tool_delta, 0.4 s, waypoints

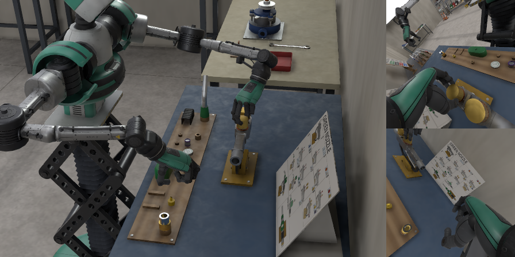R -69 925 1200, 0 100 -1, 97 0 23, 27, tips 16 17 107, 16 76 107, 6 44 74, -10 40 66, -21 39 60. L 144 981 1636, -3 100 -3, 66 4 75, 33, tips 15 -23 124, 25 -71 126, 6 -70 125, -10 -43 56, -22 -42 51. Base. Camera 1969, -2 53 85, 100 3 0

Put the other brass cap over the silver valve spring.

R500500500500500499501t499500500i500500500m500500500r500500500l500500500 L502502501499502531486t503469489i497520494m500514495r500500500l500500500 B500500500
